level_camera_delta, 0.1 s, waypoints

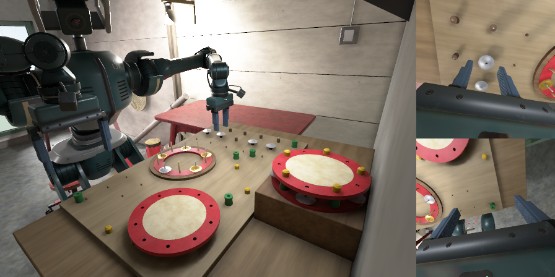R -284 212 432, 0 100 0, -64 0 -77, 110. L 36 312 846, 0 100 0, -64 0 -77, 50. Base. Camera 376, -2 40 92, 100 5 0

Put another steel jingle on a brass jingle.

R500500500 L499521499500500500500 B500500500
